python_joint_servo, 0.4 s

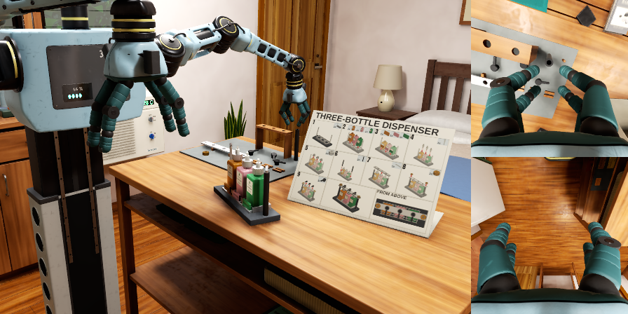R joints 114 21 -101 64 -69 98 132, 555 -125 383, 0 0 -100, 0 100 0, 112, tips 19 -66 131, 19 66 131, -19 66 131, -19 -66 131. L joints 51 114 -98 53 -55 59 -53, 72 813 174, -4 16 -99, 97 26 0, 28, tips 18 22 131, 19 -22 131, -19 -22 131, -19 22 131. Torso joints 798. Base. Camera 1116 -442 548, -70 64 -31, 67 74 1
right.servo_j([1.995, 0.372, -1.761, 1.122, -1.203, 1.713, 2.311])
right.gripper.move(0.112)
right.move_thumb(0.019, -0.066, 0.131)
right.move_index(0.019, 0.066, 0.131)
right.move_middle(-0.019, 0.066, 0.131)
right.move_ring(-0.019, -0.066, 0.131)
left.servo_j([0.897, 1.981, -1.714, 0.928, -0.958, 1.024, -0.917])
left.gripper.move(0.028)
left.move_thumb(0.018, 0.022, 0.131)
left.move_index(0.019, -0.022, 0.131)
left.move_middle(-0.019, -0.022, 0.131)
left.move_ring(-0.019, 0.022, 0.131)
torso.move(0.798)
base.move(0.000, 0.000, 0.000)

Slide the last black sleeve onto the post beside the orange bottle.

right.servo_j([1.994, 0.370, -1.761, 1.120, -1.203, 1.714, 2.311])
left.servo_j([0.924, 1.939, -1.786, 0.892, -0.930, 0.984, -0.932])
